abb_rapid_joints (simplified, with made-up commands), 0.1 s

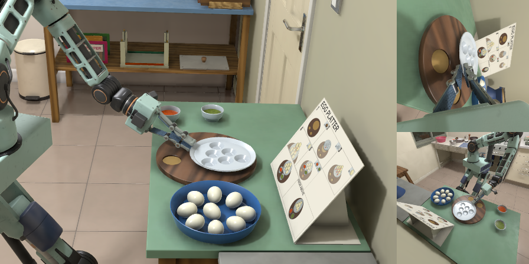R joints -105 64 -37 115 -77 34 74, 406 374 43, 91 -7 -41, 42 1 91, 8. Torso joints 262. Camera 764 -946 819, -21 85 -48, 96 26 5
MoveAbsJ [-105.1,63.8,-37.1,114.7,-77.5,33.7,74.1], v10, fine, tool0;
g_MoveTo 8.0;
Set_torso [261.6];

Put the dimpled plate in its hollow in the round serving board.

MoveAbsJ [-105.8,61.4,-35.2,116.0,-76.5,36.2,73.1], v100, fine, tool0;
g_MoveTo 9.0;
